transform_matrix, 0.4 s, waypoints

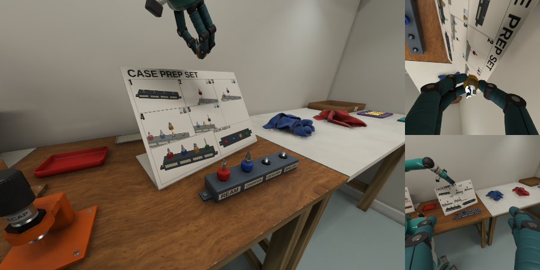R 277 -248 430, 57 74 -35, 78 -62 -3, 126, tips 0 -75 146, 12 74 147, -12 74 147. L 487 335 312, 62 13 -77, 9 97 24, 16, tips 0 17 144, 12 -17 146, -12 -16 146. Head 41 22. Camera 179 60 238, 70 60 -38, 65 -76 0
right matrix: 0.243 0.781 0.575 0.277 0.253 -0.623 0.740 -0.248 0.936 -0.035 -0.349 0.430; gripper: 0.126; thumb: 0.000 -0.075 0.146; index: 0.012 0.074 0.147; middle: -0.012 0.074 0.147
left matrix: -0.777 0.089 0.624 0.487 0.216 0.968 0.130 0.335 -0.592 0.235 -0.771 0.312; gripper: 0.016; thumb: 0.000 0.017 0.144; index: 0.012 -0.017 0.146; middle: -0.012 -0.016 0.146
head: 0.708 0.391

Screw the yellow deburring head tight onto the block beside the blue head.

right matrix: 0.243 0.782 0.574 0.277 0.253 -0.622 0.741 -0.248 0.937 -0.035 -0.349 0.430
left matrix: -0.961 -0.033 0.275 0.508 -0.040 0.999 -0.021 0.195 -0.274 -0.031 -0.961 0.224; gripper: 0.001; thumb: 0.000 -0.001 0.137; index: 0.012 -0.005 0.141; middle: -0.012 -0.002 0.140
